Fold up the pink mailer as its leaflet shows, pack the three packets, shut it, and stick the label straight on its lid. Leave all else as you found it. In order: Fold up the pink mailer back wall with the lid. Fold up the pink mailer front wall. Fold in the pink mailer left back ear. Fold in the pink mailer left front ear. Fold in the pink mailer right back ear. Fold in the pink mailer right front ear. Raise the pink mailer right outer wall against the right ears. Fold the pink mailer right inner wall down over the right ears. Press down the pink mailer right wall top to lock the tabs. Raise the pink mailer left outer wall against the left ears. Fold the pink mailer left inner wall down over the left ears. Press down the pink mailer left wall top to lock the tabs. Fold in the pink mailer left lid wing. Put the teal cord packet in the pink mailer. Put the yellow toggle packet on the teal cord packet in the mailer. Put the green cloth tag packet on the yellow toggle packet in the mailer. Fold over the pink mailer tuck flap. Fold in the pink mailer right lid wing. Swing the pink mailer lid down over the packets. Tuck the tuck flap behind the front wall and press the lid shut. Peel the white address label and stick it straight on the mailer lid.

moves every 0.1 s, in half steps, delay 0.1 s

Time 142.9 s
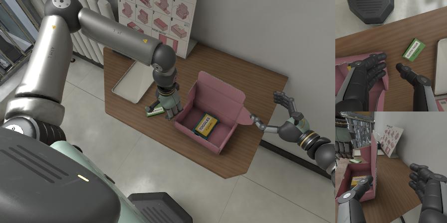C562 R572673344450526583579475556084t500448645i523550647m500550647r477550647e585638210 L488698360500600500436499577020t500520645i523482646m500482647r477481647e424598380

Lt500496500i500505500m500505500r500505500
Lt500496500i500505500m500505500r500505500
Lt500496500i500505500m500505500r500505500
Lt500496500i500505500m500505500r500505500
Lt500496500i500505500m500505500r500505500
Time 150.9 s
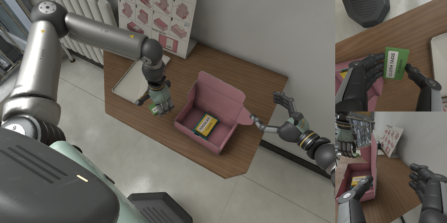C562 R572673344450526583579475556084t500448645i523550647m500550647r477550647e585638210 L483700365502600498440503580045t500540644i523478646m500477647r477476647e417602381

L571496446500474500500e592480489
L570498449500476500500e592478485
L574498451500478500500e590490481
L574500456499482498500
L574502473500488500500
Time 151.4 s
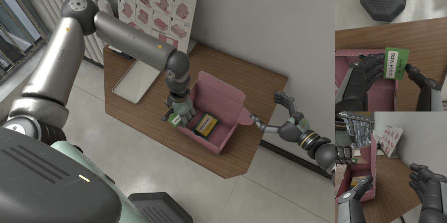C562 R572673344450526583579475556084t500448645i523550647m500550647r477550647e585638210 L502699352502600498424503565045t500540644i523478646m500477647r477476647e437599378

L576500489500494500500
L575502500501498497500
L573506504
L562516505
L549530506
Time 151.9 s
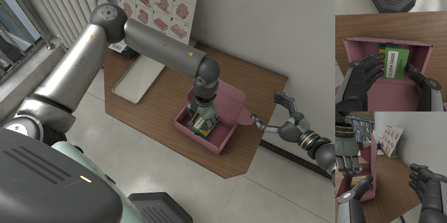C562 R572673344450526583579475556084t500448645i523550647m500550647r477550647e585638210 L522700349502600498421503561045t500540644i523478646m500477647r477476647e455601371

L525546505500500500500
L506552503
L498544501e510524497
L496528500e507516496
L496514500e504510498
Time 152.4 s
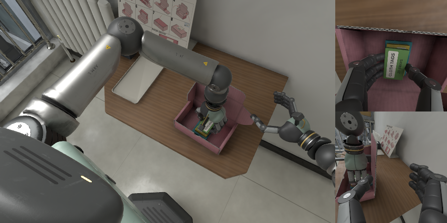C562 R572673344450526583579475556084t500448645i523550647m500550647r477550647e585638210 L530712350502600498421503561045t500540644i523478646m500477647r477476647e463609368

L497504499e504504498
hold
hold
Rt500501500i500498500m500498500r500498500 L496500500t500493500i500504499m500503500r500503500
Rt500505500i500495500m500495500r500495500 Lt500498500i500501500m500501500r500501500
